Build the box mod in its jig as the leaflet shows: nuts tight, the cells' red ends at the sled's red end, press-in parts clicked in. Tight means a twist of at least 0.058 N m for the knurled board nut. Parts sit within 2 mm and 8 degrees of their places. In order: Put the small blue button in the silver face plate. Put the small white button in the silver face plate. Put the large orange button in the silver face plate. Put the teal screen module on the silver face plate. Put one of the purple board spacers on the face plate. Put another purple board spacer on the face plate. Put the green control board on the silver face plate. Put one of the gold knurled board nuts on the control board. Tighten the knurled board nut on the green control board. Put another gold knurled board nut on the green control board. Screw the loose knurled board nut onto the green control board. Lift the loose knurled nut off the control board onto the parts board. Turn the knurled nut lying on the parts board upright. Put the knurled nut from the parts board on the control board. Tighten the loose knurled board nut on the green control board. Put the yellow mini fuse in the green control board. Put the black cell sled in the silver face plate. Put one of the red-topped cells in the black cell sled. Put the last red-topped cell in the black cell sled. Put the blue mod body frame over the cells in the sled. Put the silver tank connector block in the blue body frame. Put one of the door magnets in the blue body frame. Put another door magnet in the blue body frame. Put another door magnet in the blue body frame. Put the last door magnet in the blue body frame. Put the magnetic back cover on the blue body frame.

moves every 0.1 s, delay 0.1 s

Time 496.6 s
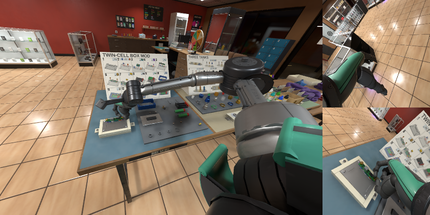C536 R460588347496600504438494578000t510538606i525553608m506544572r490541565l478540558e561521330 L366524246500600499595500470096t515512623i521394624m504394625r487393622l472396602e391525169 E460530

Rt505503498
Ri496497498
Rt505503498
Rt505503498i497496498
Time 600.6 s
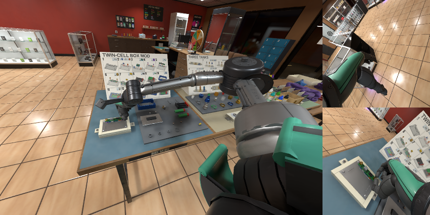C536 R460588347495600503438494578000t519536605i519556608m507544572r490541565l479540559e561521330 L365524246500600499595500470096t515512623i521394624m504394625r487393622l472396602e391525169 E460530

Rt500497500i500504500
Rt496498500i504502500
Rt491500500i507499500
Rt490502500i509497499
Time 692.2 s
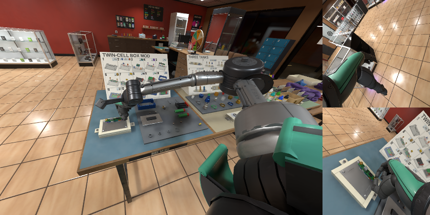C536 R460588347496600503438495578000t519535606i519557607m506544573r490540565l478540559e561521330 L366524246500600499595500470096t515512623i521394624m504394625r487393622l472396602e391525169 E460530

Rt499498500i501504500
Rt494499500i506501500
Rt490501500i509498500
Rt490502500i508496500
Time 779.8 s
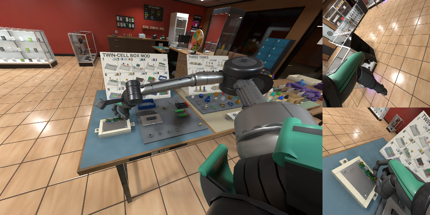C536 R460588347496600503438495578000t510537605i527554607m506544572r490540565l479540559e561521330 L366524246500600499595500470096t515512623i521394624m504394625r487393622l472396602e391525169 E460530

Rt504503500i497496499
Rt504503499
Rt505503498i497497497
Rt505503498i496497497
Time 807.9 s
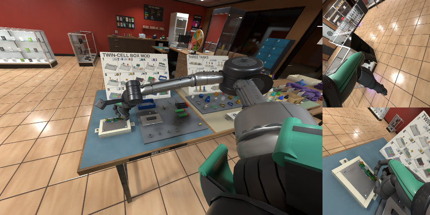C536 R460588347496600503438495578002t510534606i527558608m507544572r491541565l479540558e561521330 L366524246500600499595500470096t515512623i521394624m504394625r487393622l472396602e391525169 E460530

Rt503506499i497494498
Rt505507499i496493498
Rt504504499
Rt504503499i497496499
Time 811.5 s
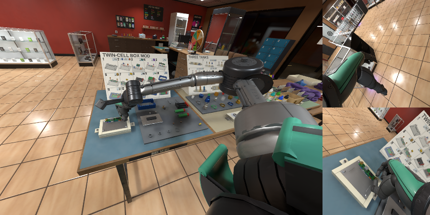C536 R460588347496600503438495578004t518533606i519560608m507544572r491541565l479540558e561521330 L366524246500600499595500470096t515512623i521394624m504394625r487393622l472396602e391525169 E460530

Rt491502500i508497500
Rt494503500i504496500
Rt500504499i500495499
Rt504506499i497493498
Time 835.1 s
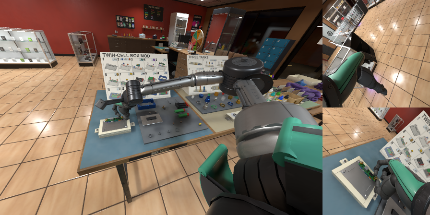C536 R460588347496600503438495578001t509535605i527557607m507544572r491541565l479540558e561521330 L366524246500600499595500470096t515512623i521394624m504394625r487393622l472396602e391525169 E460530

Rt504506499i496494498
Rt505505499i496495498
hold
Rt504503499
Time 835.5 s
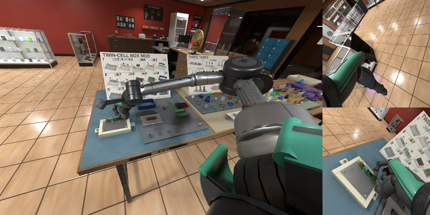C536 R460588347496600504438494578000t511538606i525554607m507544572r491541565l479540558e561521330 L366524246500600499595500470096t515512623i521394624m504394625r487393622l472396602e391525169 E460530

Rt504503499i497496498
Rt505503498i496497498
Rt505503498
Rt506503498i497496498
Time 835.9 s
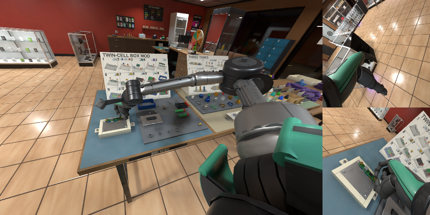C536 R460588347495600504438494578000t513537606i522555608m507544572r491541565l479540558e561521330 L365524246500600499595500470096t515512623i521394624m504394625r487393622l472396602e391525169 E460530

Ri498496498
Rt505504498
Rt502500500i499500500
Rt502499499i500503499
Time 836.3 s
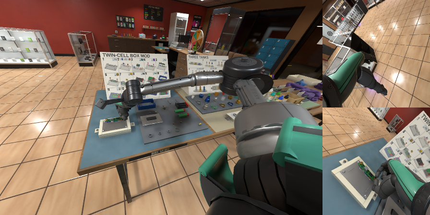C536 R460588347496600504438494578000t517536606i519556608m507544572r491541565l479540558e561521330 L366524246500600499595500470096t515512623i521394624m504394625r487393622l472396602e391525169 E460530

Rt501497499i499505499
Rt500497500i500504500
Rt496498500i504502500
Rt492500500i507499500
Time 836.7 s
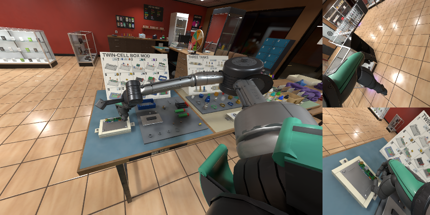C536 R460588347496600503438495578004t518533605i519560607m507544572r491541565l479540558e561521330 L366524246500600499595500470096t515512623i521394624m504394625r487393622l472396602e391525169 E460530

Rt490502500i508497500
Rt493503500i505496500
Rt499504500i501495500
Rt503506499i497494499
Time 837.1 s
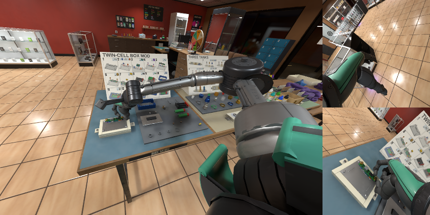C536 R460588347496600503438495578000t508536606i527556607m507544572r491541565l479540558e561521330 L365524246500600499595500470096t515512623i521394624m504394625r487393622l472396602e391525169 E460530

Rt505506499i496493498
Ri497496498
Rt504503499
Rt505503499i497497498
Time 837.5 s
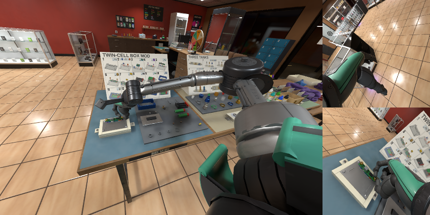C536 R460588347496600504438494578000t510538606i525554608m507544572r491541565l479540558e561521330 L366524246500600499595500470096t515512623i521394624m504394625r487393622l472396602e391525169 E460530

Rt505503498i496497497
Rt505503498
Rt506503497i497496497
Ri498496498
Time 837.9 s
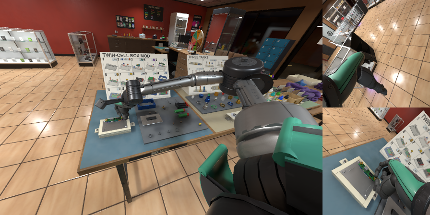C536 R460588347496600504438494578000t514537606i521555608m507544572r491541565l479540558e561521330 L366524246500600499595500470096t515512623i521394624m504394625r487393622l472396602e391525169 E460530

Rt505504498
hold
Rt502499500i499501500
Rt502498500i499504500
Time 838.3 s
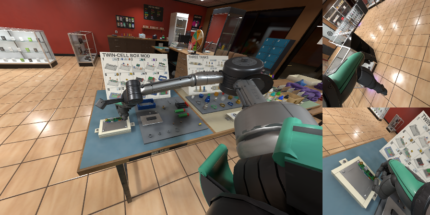C536 R460588347496600503438494578000t517536606i519556608m507544572r491541565l479540558e561521330 L366524246500600499595500470096t515512623i521394624m504394625r487393622l472396602e391525169 E460530

Rt501497500i499505500
Rt498498500i502504500
Rt493499500i506500500
Rt491501500i509497500
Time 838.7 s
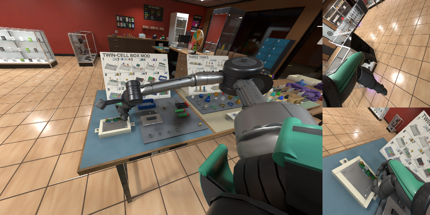C536 R460588347496600503438495578004t517534606i520560608m507544572r491541565l479540558e561521330 L366524246500600499595500470096t515512623i521394624m504394625r487393622l472396602e391525169 E460530

Rt492502500i507496500
Rt497503499i503496499
Rt502505499i498494499
Rt504507499i495493498
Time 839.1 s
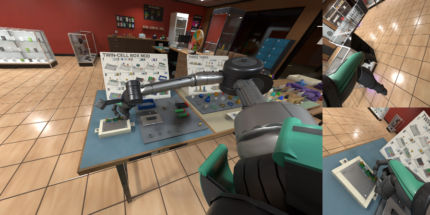C536 R460588347496600503438495578000t509536605i528556607m507544572r491541565l479540558e561521330 L365524246500600499595500470096t515512623i521394624m504394625r487393622l472396602e391525169 E460530

Rt505505499
hold
Ri497497498
Rt504503498
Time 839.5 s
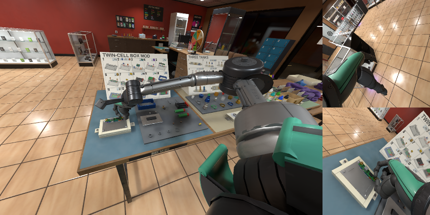C536 R460588347496600504438494578000t511538606i524554608m507544572r491541565l479540558e561521330 L366524246500600499595500470096t515512623i521394624m504394625r487393622l472396602e391525169 E460530

Rt505503498i497497497
Rt506503498
Ri497496498
Rt504504498i498496498
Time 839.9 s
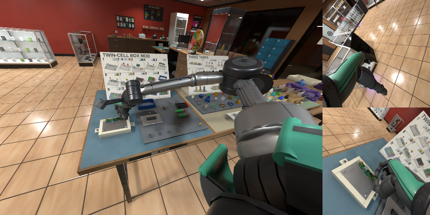C536 R460588347496600504438495578000t515536606i521556608m507544572r491541565l479540558e561521330 L366524246500600499595500470096t515512623i521394624m504394625r487393622l472396602e391525169 E460530

Rt504504498
Rt502499500i499500500
Rt502498499i499503499
Rt501497499i499505499
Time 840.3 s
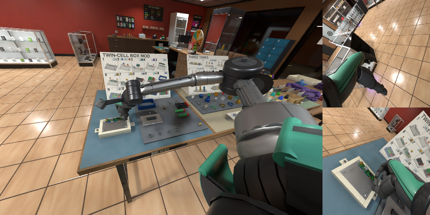C536 R460588347496600503438495578000t518536606i519556608m507544572r491541565l479540558e561521330 L365524246500600499595500470096t515512623i521394624m504394625r487393622l472396602e391525169 E460530

Rt499498500i501504500
Rt495499500i505502500
Rt492501500i508498500
Rt491502500i508497500
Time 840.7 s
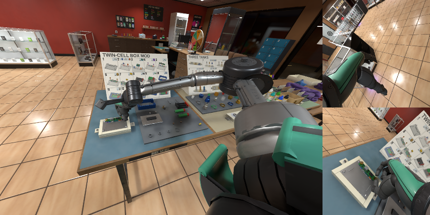C536 R460588347496600503438495578003t514534605i523560607m507544572r491541565l479540558e561521330 L366524246500600499595500470096t515512623i521394624m504394625r487393622l472396602e391525169 E460530

Ri504496500
Rt499504500i499495499
Rt503506499i496493498
Rt505507499i496493498
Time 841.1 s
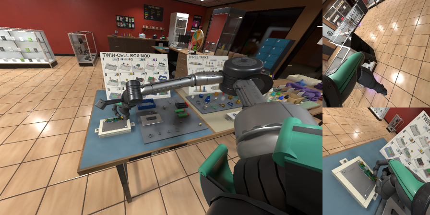C536 R460588347496600503438495578000t509537605i526555607m507544572r491541565l479540558e561521330 L366524246500600499595500470096t515512623i521394624m504394625r487393622l472396602e391525169 E460530

Rt504504499i497496499
Rt505503499
Ri497497498
Rt505503498
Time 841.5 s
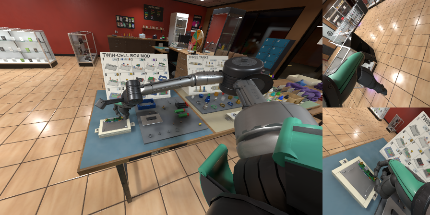C536 R460588347495600504438494578000t512537606i523554608m507544572r491541565l479540558e561521330 L365524246500600499595500470096t515512623i521394624m504394625r487393622l472396602e391525169 E460530

Rt505503498i497497498
Rt506504497
Ri497497498
Rt506504498
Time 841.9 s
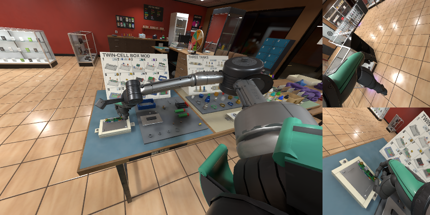C536 R460588347496600504438494578000t515536606i520556608m507544572r491541565l479540558e561521330 L365524246500600499595500470096t515512623i521394624m504394625r487393622l472396602e391525169 E460530

hold
Rt502499500i500502500
Rt501497499i499505500
Ri500505500
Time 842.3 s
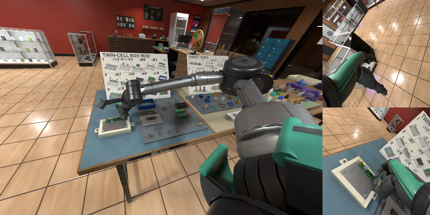C536 R460588347496600503438495578000t518536606i519556608m507544572r491541565l479540558e561521330 L365524246500600499595500470096t515512623i521394624m504394625r487393622l472396602e391525169 E460530

Rt497498500i503503500
Rt493500500i507499500
Rt490501501i508497500
Rt493502500i506496500
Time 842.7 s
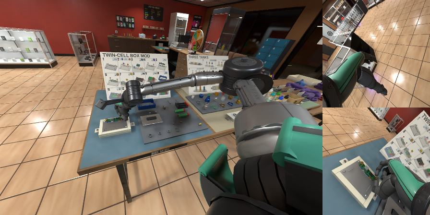C536 R460588347496600503438495578003t512534606i525559608m507544572r491541565l479540558e561521330 L366524246500600499595500470096t515512623i521394624m504394625r487393622l472396602e391525169 E460530

Rt497504500i501495499
Rt502506499i497494499
Rt505507499i496493498
Rt505504499i497496499
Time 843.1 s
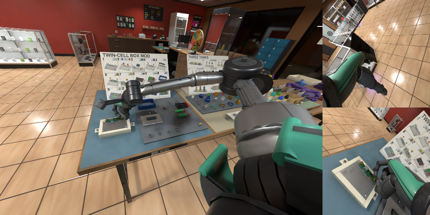C536 R460588347496600503438495578000t510538605i525554607m507544572r491541565l479540558e561521330 L366524246500600499595500470096t515512623i521394624m504394625r487393622l472396602e391525169 E460530

hold
hold
Rt505503498i497497497
Rt505503498
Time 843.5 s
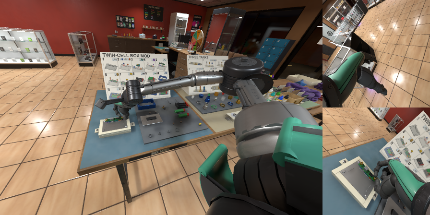C536 R460588347495600504438494578000t512537606i524554608m507544572r491541565l479540558e561521330 L365524246500600499595500470096t515512623i521394624m504394625r487393622l472396602e391525169 E460530

Rt505503497i496497497
Rt505504498
Rt505504498i498496498
hold
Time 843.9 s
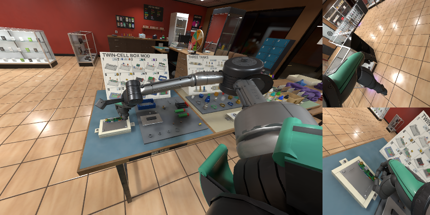C536 R460588347496600503438494578000t515536606i520556608m507544572r491541565l479540558e561521330 L366524246500600499595500470096t515512623i521394624m504394625r487393622l472396602e391525169 E460530

Rt502499500i499501500
Rt502498499i499504500
Rt502497500i499505500
Rt499498500i502504500
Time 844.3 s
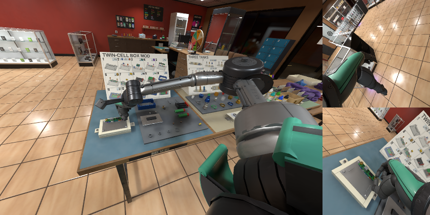C536 R460588347496600503438495578002t518535605i518559608m507544572r491541565l479540558e561521330 L365524246500600499595500470096t515512623i521394624m504394625r487393622l472396602e391525169 E460530

Rt494499500i505501500
Rt491501500i508498500
Rt491502500i507496500
Rt496503500i504495500
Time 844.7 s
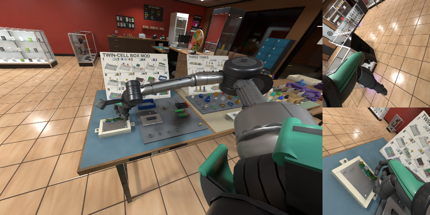C536 R460588347496600503438495578002t510535606i526558608m507544572r491541565l479540558e561521330 L366524246500600499595500470096t515512623i521394624m504394625r487393622l472396602e391525169 E460530

Rt501505500i499494499
Rt504506499i496493498
Rt505505499
Ri497497499
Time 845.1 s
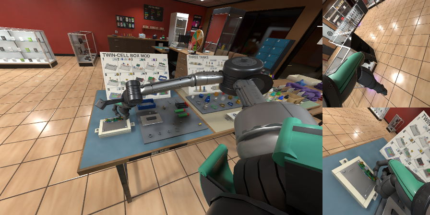C536 R460588347496600504438494578000t510538606i525553608m507544572r491541565l479540558e561521330 L366524246500600499595500470096t515512623i521394624m504394625r487393622l472396602e391525169 E460530

Rt504503498i497497498
Rt505503498
Ri497497498
Rt505503498
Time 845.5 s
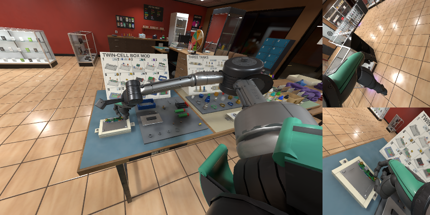C536 R460588347496600504438494578000t512537606i523555608m507544572r491541565l479540558e561521330 L365524246500600499595500470096t515512623i521394624m504394625r487393622l472396602e391525169 E460530

Rt506504497i497497497
hold
Rt505504497i499496498
Rt502499500i499500500
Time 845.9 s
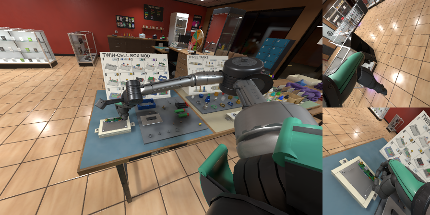C536 R460588347496600503438495578000t517536606i520556608m507544572r491541565l479540558e561521330 L366524246500600499595500470096t515512623i521394624m504394625r487393622l472396602e391525169 E460530

Rt502498500i499502500
Rt501497500i499505500
Rt499497500i500504500
Rt495499500i503502500
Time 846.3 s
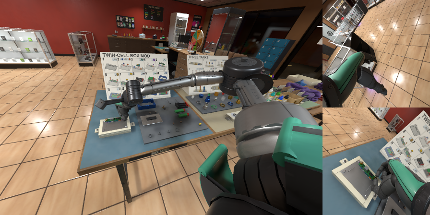C536 R460588347496600503438495578004t519534606i519560608m507544572r491541565l479540558e561521330 L365524246500600499595500470096t515512623i521394624m504394625r487393622l472396602e391525169 E460530

Rt492500500i507499500
Rt491502500i509497500
Rt494502500i506496500
Rt499504500i501495499
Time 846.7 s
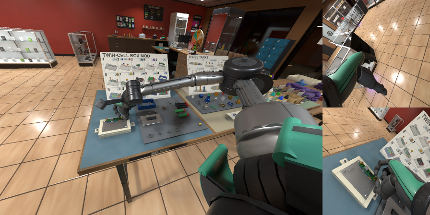C536 R460588347496600503438495578002t510535606i527558608m507544572r491541565l479540558e561521330 L365524246500600499595500470096t515512623i521394624m504394625r487393622l472396602e391525169 E460530

Rt503506499i496494498
Rt504507499i495493498
Rt504504499i497496499
Rt504503499
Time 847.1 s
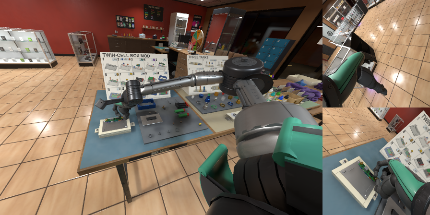C536 R460588347495600504438494578000t510538606i525554608m507544572r491541565l479540558e561521330 L366524246500600499595500470096t515512623i521394624m504394625r487393622l472396602e391525169 E460530

Rt505503498i498497498
Rt505503498i497497498
Rt505503498i496497498
Rt505503497
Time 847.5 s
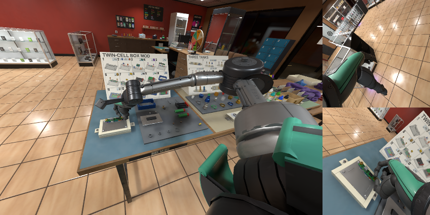C536 R460588347496600504438494578000t513537606i523555608m507544572r491541565l479540558e561521330 L366524246500600499595500470096t515512623i521394624m504394625r487393622l472396602e391525169 E460530

Rt505504497i497496497
Rt505504498
Ri500496498
Rt503499500i500501500
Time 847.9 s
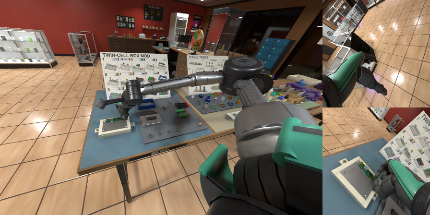C536 R460588347496600503438494578000t516536606i519556608m507544572r491541565l479540558e561521330 L366524246500600499595500470096t515512623i521394624m504394625r487393622l472396602e391525169 E460530

Rt502498499i499505500
Rt501497499i499505500
Rt498498500i502504500
Rt493499500i506500500
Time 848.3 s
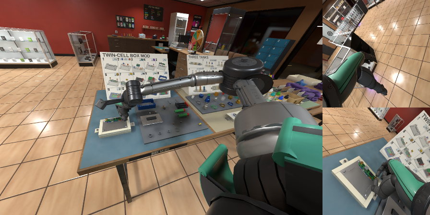C536 R460588347496600503438495578003t518534605i518560608m507544572r491541565l479540558e561521330 L365524246500600499595500470096t515512623i521394624m504394625r487393622l472396602e391525169 E460530

Rt491501501i509497500
Rt492502500i507496500
Rt497503500i503495500
Rt502505499i498494499
